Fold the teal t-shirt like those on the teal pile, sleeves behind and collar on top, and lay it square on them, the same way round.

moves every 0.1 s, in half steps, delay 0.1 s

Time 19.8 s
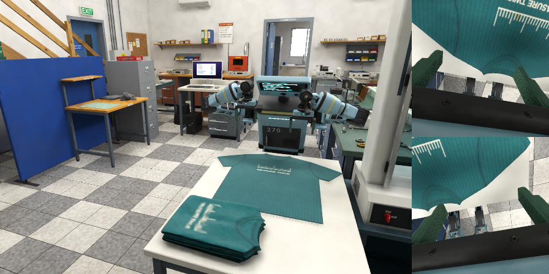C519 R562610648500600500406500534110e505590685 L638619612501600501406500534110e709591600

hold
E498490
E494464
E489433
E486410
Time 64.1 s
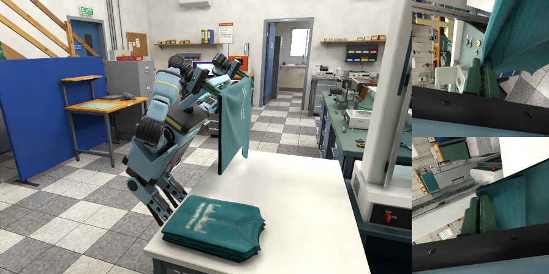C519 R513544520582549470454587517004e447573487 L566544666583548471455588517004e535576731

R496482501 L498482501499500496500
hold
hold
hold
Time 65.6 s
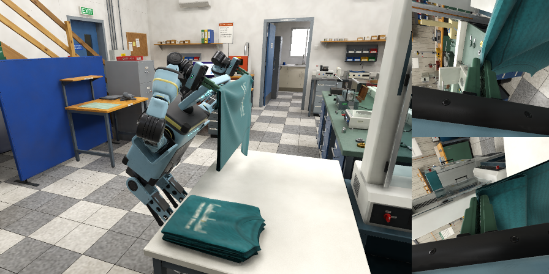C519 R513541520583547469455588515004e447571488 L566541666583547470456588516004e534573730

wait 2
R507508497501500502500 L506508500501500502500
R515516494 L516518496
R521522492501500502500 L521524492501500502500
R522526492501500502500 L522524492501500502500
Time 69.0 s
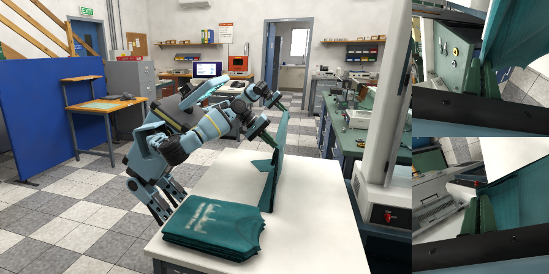C519 R571596498571565473439576522004e468594486 L624596645572565474439576522004e552595719

R526528488501500502500 L525526493501500502500
R524524491501500502500 L523524493
R521520492501500502500 L521522492501500502500
R516518492 L517520494
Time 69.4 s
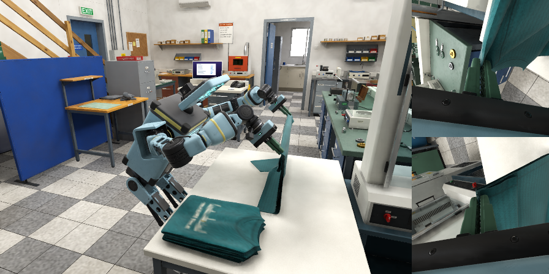C519 R577602496570567474437575522004e472596487 L630602643571566475438575523004e554597716

R509510496 L510512498
hold
L500498500
L500498500
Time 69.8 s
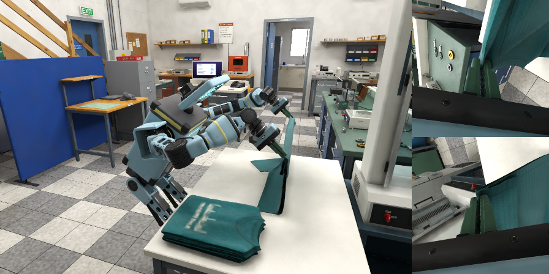C519 R579604495570567474437574523004e473597487 L633605642570567475437575523004e554598714

R499500498
hold
hold
hold
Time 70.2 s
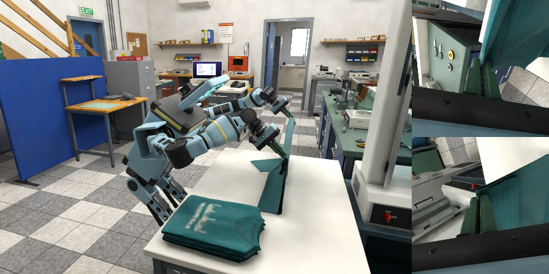C519 R579604495570567474437574523004e473597487 L633604642570567475437575523004e554598714

hold
hold
hold
hold
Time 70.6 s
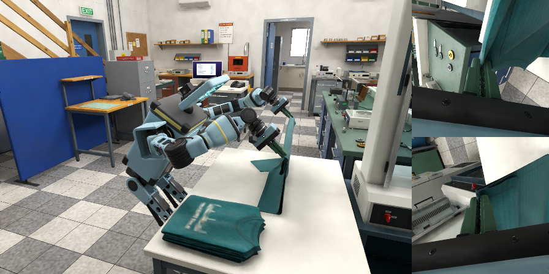C519 R579604495570567474437574523004e473597487 L633604642570567475437575523004e554598714

hold
hold
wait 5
R509510496501500502500 L509510496503500501500
R517522494 L517520494
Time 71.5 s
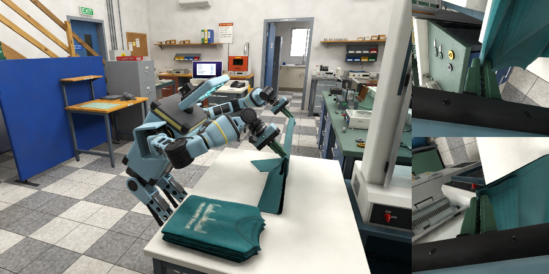C519 R579604495570567474437574523004e473597487 L633604642570567475437575523004e554598714

R521528492501500504500 L521528492501500504500e506498487
R516528492 L518528496e507502489
R509528495501500504500 L510528498501500502500e503510497
R502532499 L503530501501500504500e502508499
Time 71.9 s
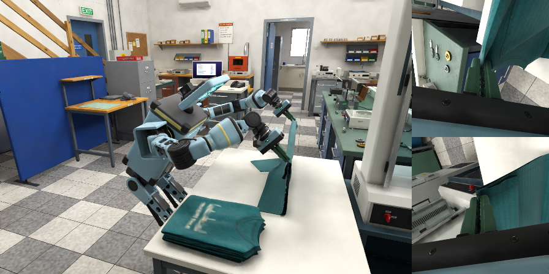C519 R583609494568569475435573523004e476599488 L636609641569568475436573524004e556599712

R493524503499502503500 L493524505e497508510
R484518504499502503500 L485518506
R479516506501500502500 L479518508
R478518508 L479518508501500502500
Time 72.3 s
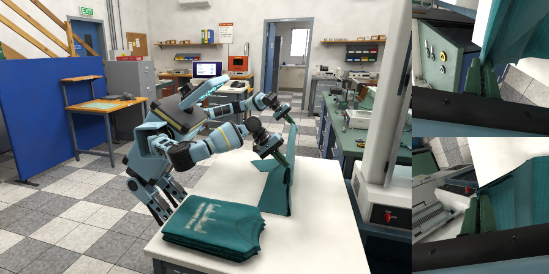C519 R582615494567570475434571524004e475601487 L635615641568570476435572524004e555601713

R478520508501500502500 L478520508
R475520507 L476520509501498504500
R471520509501500502500 L472520511
R467520510 L468520512501500502500
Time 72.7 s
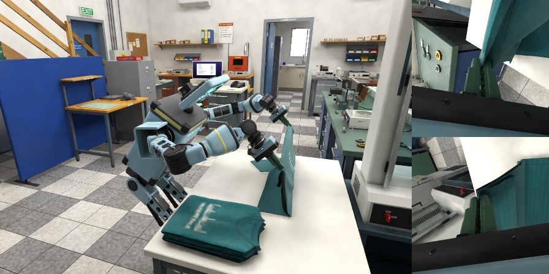C519 R577619496566571475433571524004e471603485 L630619643567570476434571524004e553603717

R466520513501500504500 L466522513
R466522513 L467522515501500502500
R466524513 L466524513501500504500
R464528511501500504500 L464528513501500504500
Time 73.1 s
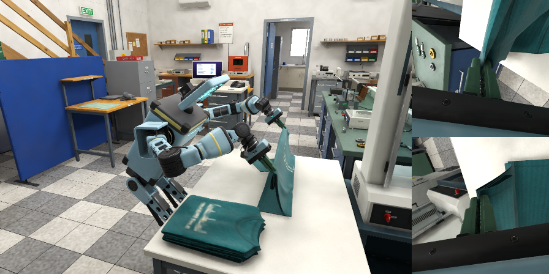C519 R570624499565572476432570524004e465605483 L623624646566571477433570524004e550605723

R464532513 L464532513501500504500
R466534513501500504500 L466534513501500504500
R466534513501500504500 L466536513501500504500
R464536511502500506500e474502493 L464536513501500504500
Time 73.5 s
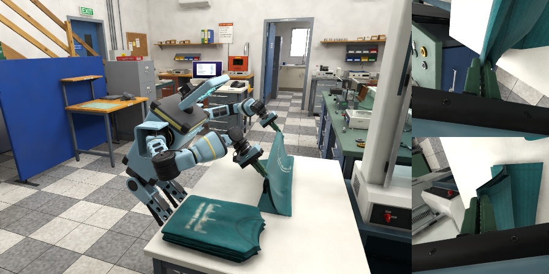C519 R562630502564573476431568525004e460608481 L616630648564573477431568525004e547608728

R462536512 L463536514501500504500
R463536514501500504500 L463538514502500506500
R463538514502500506500 L464538513502500506500
R462538512 L464538513
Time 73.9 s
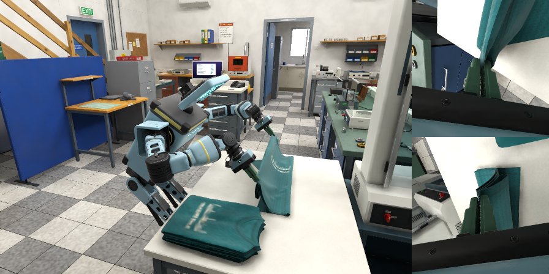C519 R554638504562575477429566525004e454609479 L608638651562575478430566526004e543610733

R462538512501500504500 L463538514501500504500
R462538512502502506500 L463538514502500506500
R464536513500502506500 L464536513502500506500
R464536513500500506500 L464536513502500506500e483500517
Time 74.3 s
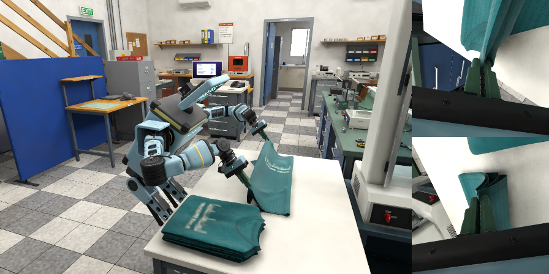C519 R546646507559577478427563527004e448612478 L600646654560577479428564526004e539612737

R464536513 L465536515
R466534511501500504500 L466534513501500504500
R466534511502500506500 L466534513502500506500
R468534512 L468534512502500506500
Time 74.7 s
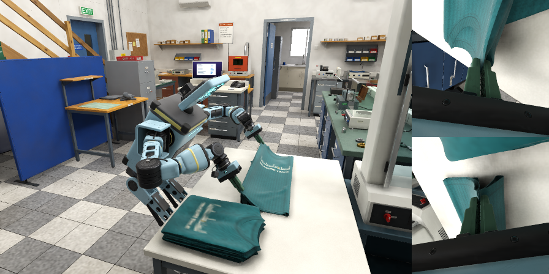C519 R538654510557579478425561527004e444614477 L592654657558579479426561527004e535613741

R470532511501500504500 L470532511501500504500
R470530511502500506500 L470532511501500504500
R471530509502500506500 L472530511502500506500
R473528508502500506500 L474528510502500506500
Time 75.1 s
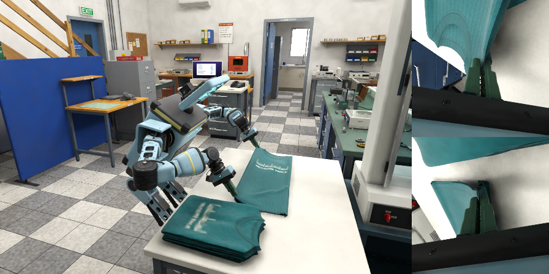C519 R532661513554581480423558528004e440616477 L585661659555581480424559528004e532614744

R474528510502500506500 L476526509502500506500
R476526509 L476526509502500506500
R477522507501500504500 L478524508
R479520508501500504500 L479520508501500504500
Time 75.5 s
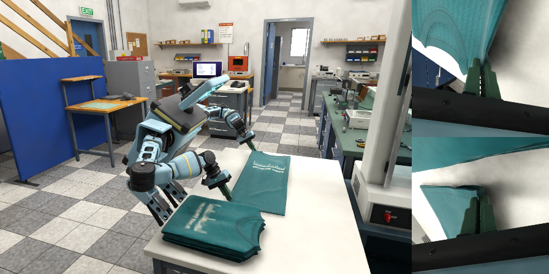C519 R526667515552583481422555528004e437617477 L580667661552583481422555528004e530615745

R481518507501500504500e496496501 L481518507
R485516506501500504500 L483516506501500504500
R491508504 L489510506
L497504503
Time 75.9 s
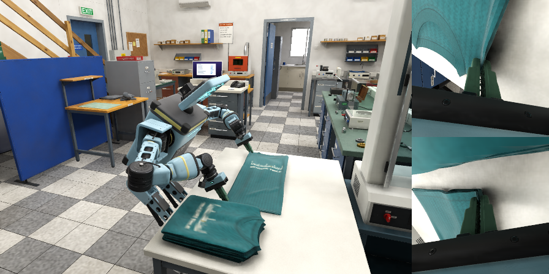C519 R522670516550585482420553529004e435617477 L576671663550585482421553529004e528615747

hold
hold
hold
R496500500 L496500501
R492500501501500502500 L493500503503500501500
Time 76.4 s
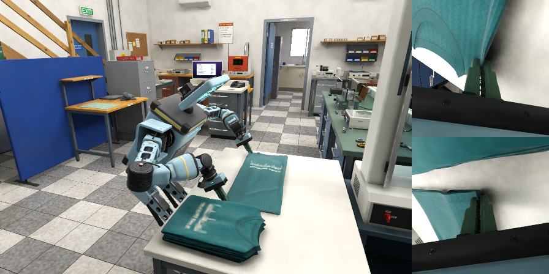C519 R521671516550585482420553529004e435617477 L575671663550585482420553529004e528616747

R489502504501500504500 L489500504503500503500
R487502505502500506500 L487500505502500506500
R487500505502502506500 L487500505
R487500505 L487500505501498504500
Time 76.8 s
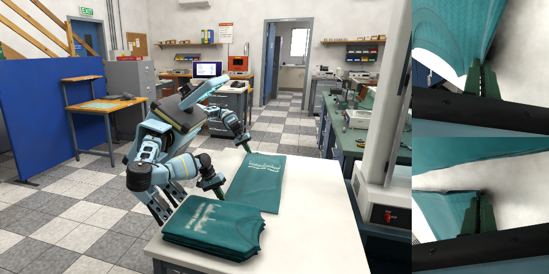C519 R519671517547586483419550529004e434617477 L573671664548586483419551530004e527615747

R487500505501500504500 L489500504501498504500
R491500504 L491500504501500504500
R494500502 L494500502
hold
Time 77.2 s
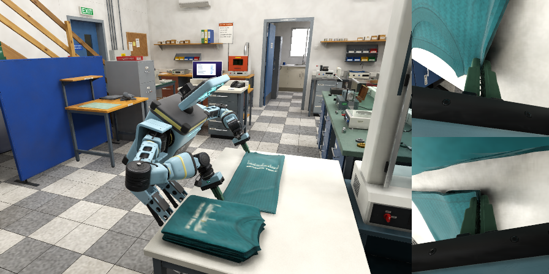C519 R517671518546587483418549530004e433616477 L570671665546587484418549530004e526615748

hold
hold
R499500498501500504537 L500498500501500502536
R500498500502500506500 L500496500501500504500
R500494500500500506500 L500496500502500506500
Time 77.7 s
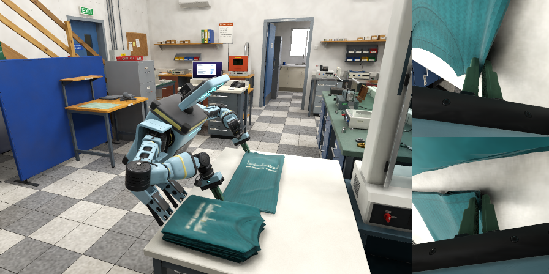C519 R516671518544588484417547530014e433616477 L570671665545588484418548530014e526615748

R500494500501500504500 L498496501502500506500
R498494501501500504500 L498496501501500504500
R496494501502500506500 L496494501502500506500
R494490502504500509500 L494490502504500509500
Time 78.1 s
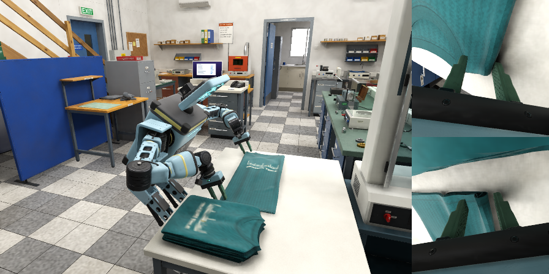C519 R516670518541590484416544531041e434616477 L570670665542590485416544531040e527615747

R493484503506500515500 L493484503506500515500
R489476506508500521500 L489476504508500521500
R488468507509500524500 L485468506509500524500
R487460505510500526500 L484462504510500526500
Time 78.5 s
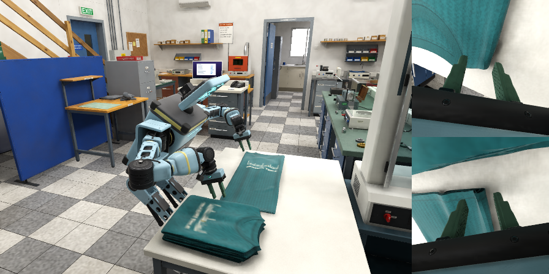C519 R514665519530595489411532532041e436614477 L568666666530595490411532533040e529614746

R487456505510500526500 L486456503510500526500e525480482
R489452506509500524500 L488450502507498525500
R491450505508500522500 L491448504508498522500
R494454502507500519500 L494456502507500519500
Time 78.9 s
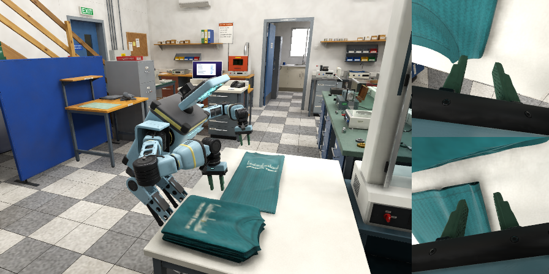C519 R511655520511599495407512534041e442611477 L565656667512599496407513533040e534610742

R496464501506500515500 L498466501506500515500
R498480501 L498480501
R500494500
hold
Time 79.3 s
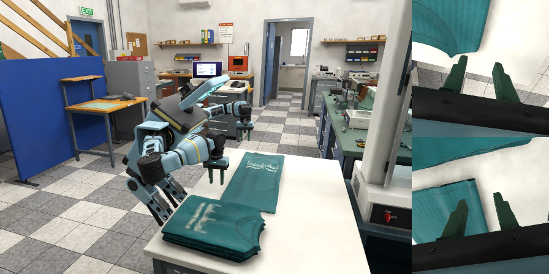C519 R511649520503600498406503534041e446609478 L564650667504600499406504534040e538608739

hold
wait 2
R512504508500494500529e513494501 L498502488501494502530
R525506514500488500500 L496504478501488502500
R532504518498484501500 L494506472500484500500
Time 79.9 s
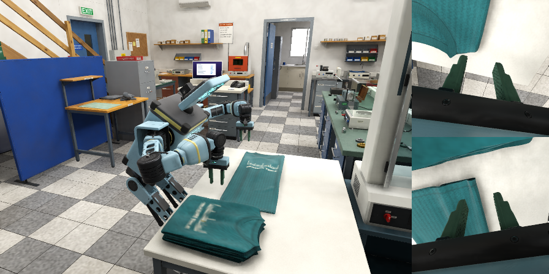C519 R512649521503600498405503532046e448608478 L564650666503600500405503532048e538608738

R536504521498482501500 L492504469498482501500
R537506525500480500500 L491504465498480501500e521490475
R541504525500478500500 L492504462500478500500e525492469
R545504528498476501500 L489504459500476500500e525496471
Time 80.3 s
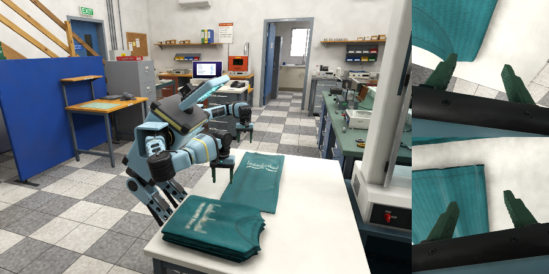C519 R519650525503600498402503519070e457608480 L563651659503600500402503519070e543608733

R548506531498474501500 L488506457498474501500
R552500532499474498500 L489500455498472501500
R553500533499472498500 L489500453498472501500
R556502535498470501500 L488502451500472500500
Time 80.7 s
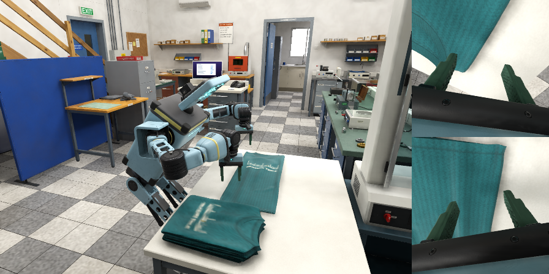C519 R530651532503600498400503501070e469608484 L560651650503600500400503500070e549608726

R558502536498470501500 L487502449500470500500
R558500536498468501500 L488500447499468503500
R559500538499468498500 L488500445499468503500
R562502539499468498500 L485500444498468501500
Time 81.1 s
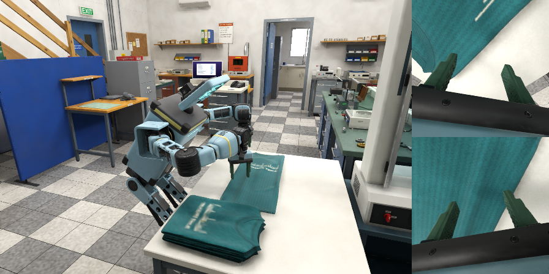C519 R542651540503600497403502477070e482608491 L558652639502600501403502477070e555607715

R563504538497468499500 L485502444498466501500e520488445
R563504538498466501500 L486504445498466501500e518488444
R562504539500466500500 L486504445498468501500
R562508539499468498500 L486508445500468500500
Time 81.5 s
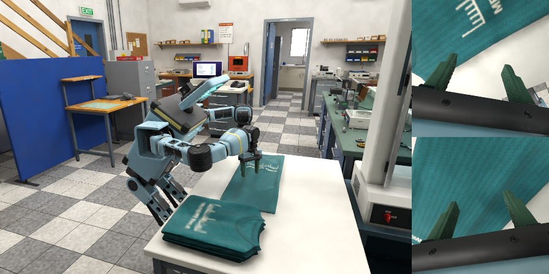C519 R555652548503600497411502454070e494608501 L555652627502600501411502454070e560606703

R562510539497468499500 L486510445500468500500
R559514538497468499500 L486514445498468501500
R556518536497470499500 L489518447498468501500
R556522535499470498500 L487520449498470501500
